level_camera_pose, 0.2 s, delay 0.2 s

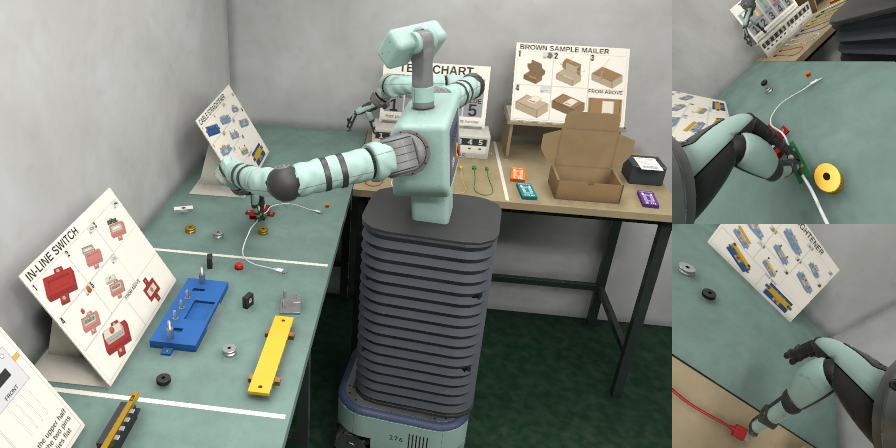R 120 835 2340, 0 100 0, -97 0 26, 81, tips 13 -10 103, 18 89 104, 3 90 105. L -207 922 1802, 17 98 -5, -30 0 -95, 2, tips 13 -28 105, 14 -49 106, 5 -37 53. Base. Camera 970, 1 47 88, 100 -3 0
R530709835500600500403500526081t500500500i500500500m500500500 L448730701517598495470500405002t500500500i500500500m500500500 B500500500

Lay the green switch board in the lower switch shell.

L445730720525597497486500401000t501488496i502511496
